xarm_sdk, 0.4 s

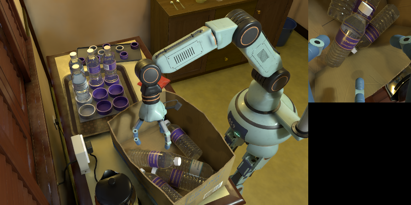R 580 100 194, 5 37 -93, 70 65 30, 106, tips 0 -61 146, 53 31 146, -53 31 147. Base. Camera 835 645 1021, -28 -62 -73, -91 41 0
arm.set_servo_cartesian([580.0, 100.1, 194.3, 162.3, -13.5, 136.8])
arm.set_gripper_position(635)
arm.move_thumb(0.0, -60.7, 146.5)
arm.move_index(52.8, 30.8, 146.4)
arm.move_middle(-53.1, 30.7, 146.6)
base.move(0.0, 0.0, 0.0)

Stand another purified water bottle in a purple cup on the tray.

arm.set_servo_cartesian([578.2, 118.4, 173.8, 163.0, -18.5, 136.1])
arm.set_gripper_position(636)
arm.move_thumb(0.0, -60.9, 146.4)
arm.move_index(52.8, 31.0, 146.1)
arm.move_middle(-53.2, 31.0, 146.3)
